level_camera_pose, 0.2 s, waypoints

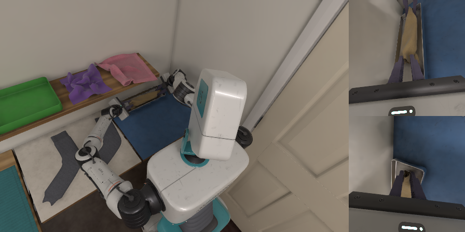R 9 991 1009, -44 85 28, 52 50 -69, 20. L -168 988 874, 28 55 79, 65 49 -58, 20. Base. Camera 1020, 9 77 63, 99 -12 0
R502748502456585528552550431020 L458747469528555579565549442020 B500500500

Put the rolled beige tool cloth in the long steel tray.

R510735497456585528552550431032 L455737456528555579565549442033
